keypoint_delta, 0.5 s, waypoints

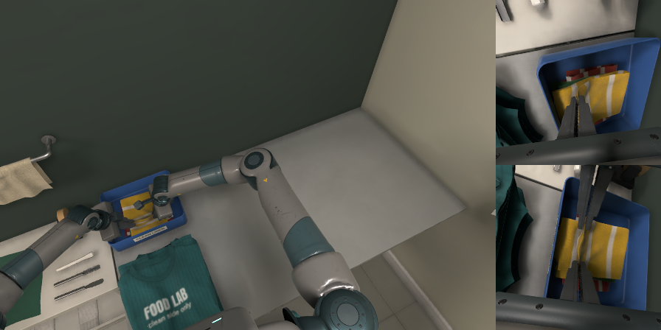R -403 1044 564, -39 91 12, -40 -29 87, 4. L -494 1044 523, 16 91 38, -40 -29 87, 4. Base. Camera 1119, -3 79 61, 100 4 0

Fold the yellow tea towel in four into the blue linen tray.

R502501496499499503502502495 L501502496504502494500499502 B500500500
